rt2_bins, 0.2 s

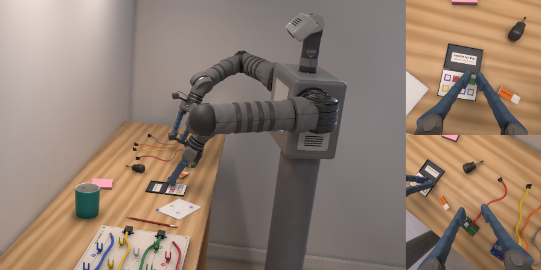R 441 -283 119, 35 23 -91, 54 -84 0, 40. L 467 -54 25, 44 -9 -90, -19 -98 0, 11. Camera 588 1761 798, -12 -95 -31, -99 10 8

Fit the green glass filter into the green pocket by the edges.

0 128 128 128 128 128 128 172 128 128 132 128 128 128 205
